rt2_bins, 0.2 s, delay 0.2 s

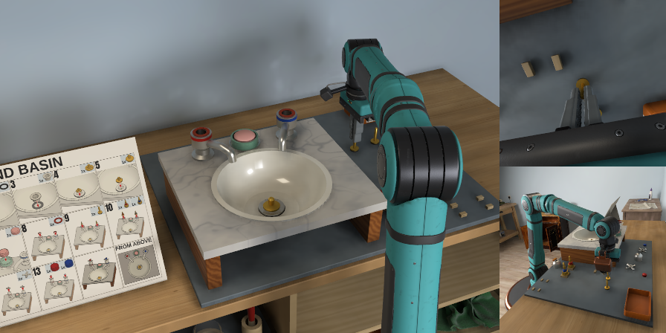R 740 -169 59, 0 0 -100, 99 11 0, 6. Camera -496 402 924, 79 -18 -58, -25 -97 -3

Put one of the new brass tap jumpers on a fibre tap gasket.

0 123 146 157 128 128 128 255
